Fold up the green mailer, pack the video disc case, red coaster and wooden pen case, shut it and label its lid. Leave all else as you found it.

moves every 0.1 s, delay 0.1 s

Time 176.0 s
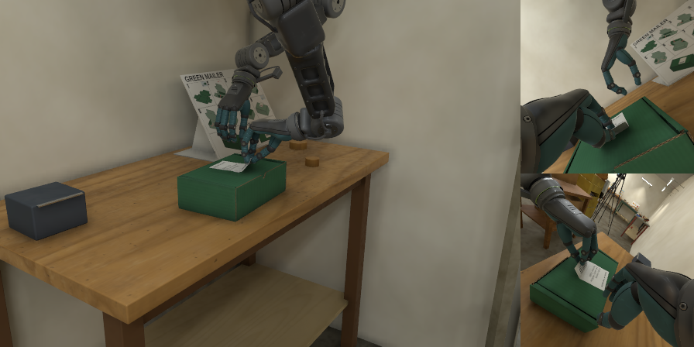C518 R481571566500600500451500413030t515524625i521569625m504569625r488569622e546482646 L494578535456587521579549463000t516460624i521449626m504448624r488453622e504483461

Lt500490496i500507497m500501499
L498501500
L498499500
L499498500500501500500
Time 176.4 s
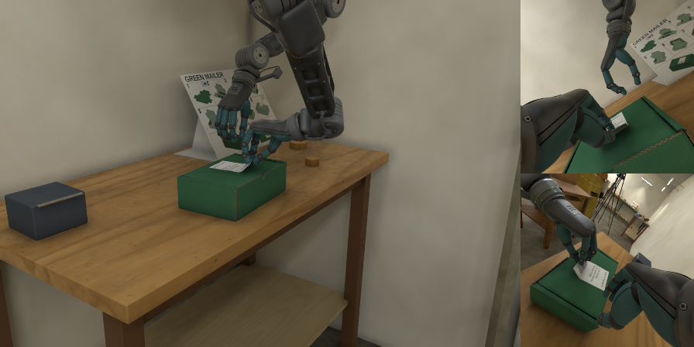C518 R482571566500600500451500413030t515524625i521569625m504569625r488569622e546482646 L494578535456588521579548463000t516461624i521450625m504449623r488454621e504483461

L500498500500503500500
L502498500500505500500i499506498m500500501r501503498
L502499501500507500500
L502500501500508500500
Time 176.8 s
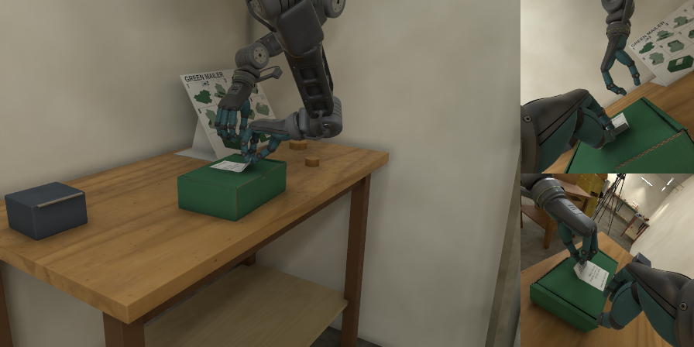C518 R481571566500600500451500413030t515524625i521569625m504569625r488569622e546482646 L494577535457588522578548460000t516461624i521450626m504448624r488454621e503483459

L501501501500507500500t499490497m500501499r500501499
L500501501500505500500
L500502501
L500502500
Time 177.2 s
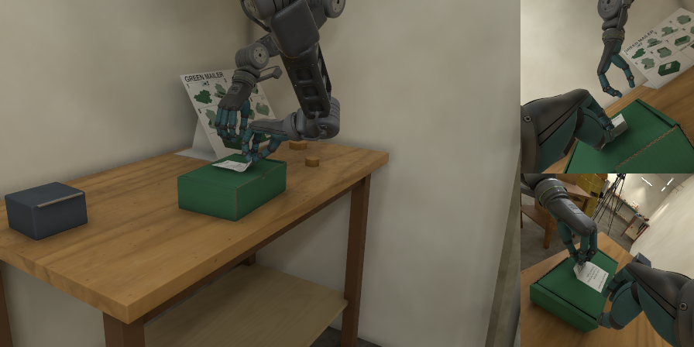C518 R482571566500600500451500413030t515524625i521569625m504569625r488569622e546482646 L495577536459588526574548453000t515460624i521449626m504448624r488455620e501483456

hold
hold
R498502489
R496504477
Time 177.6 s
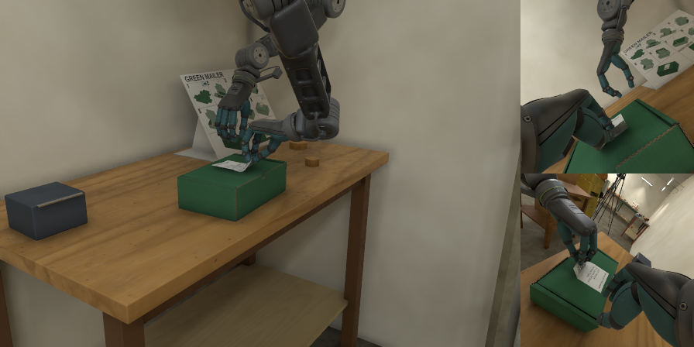C518 R481571566500600500451500413030t515524625i521569625m504569625r488569622e546482646 L495578535459588526574548453000t515460624i521449626m504448624r488455620e500483456

R495505467499499500500
R494506466
R494509468
R495511472
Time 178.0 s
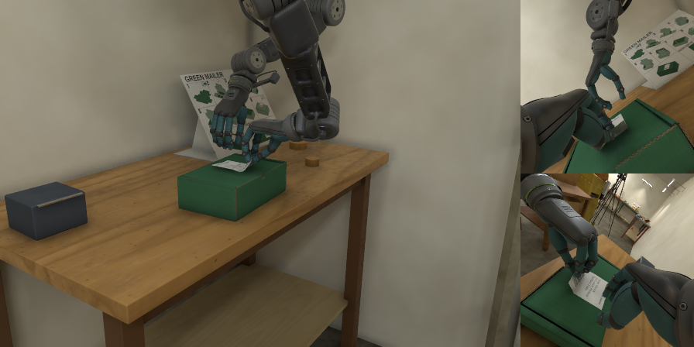C518 R479573553500600500452500412030t515524625i521569625m504569625r488569622e545488637 L495578535459588526574548453000t515460624i521449626m504448624r488455620e501483456

R496512480
R496512485
R497511492
R499511497
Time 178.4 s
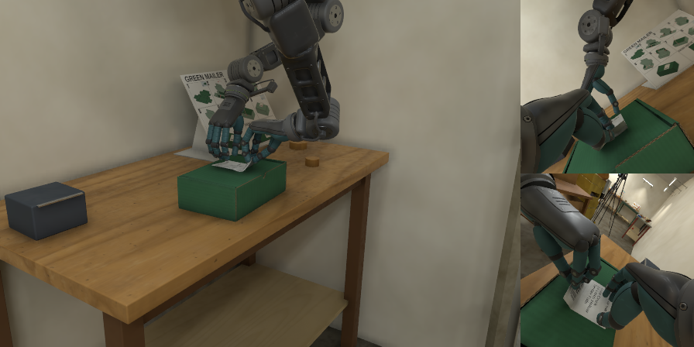C518 R478578545500600500452500412030t515524625i521569625m504569625r488569622e543493629 L495578535459588526574548453000t515460624i521449626m504448624r488455620e501483456

R500510500
R500508500
R500506501
Rm500503502 Lt500492497i499508497
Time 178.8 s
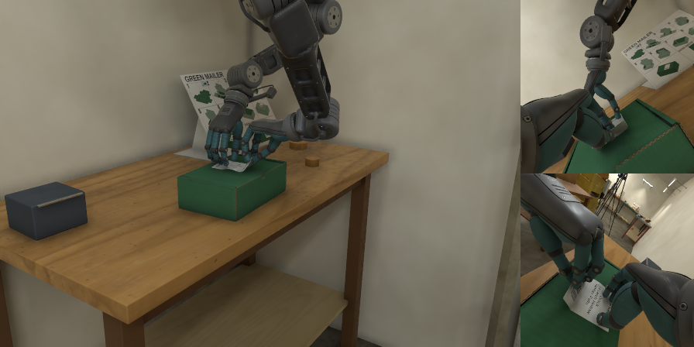C518 R477581544500600499452499412028t515524625i521568625m504567624r488569622e542495627 L495578535459587526574548453000t515460624i521449626m504448624r488454620e500483456

Rm500504502
Ri500502501m500505502
hold
Rm500506502 Lt500496499i500504499m500501500r500501500
R501505503501500500500m500507503 L500500500t501500500i501500500m500500501r500500501
R501506503500500500500i500503501 L500499500t500502500i500498500m500498500r500498500
R501506503500500500500m500507503 Lt500504500i500496500m500495500r500495500
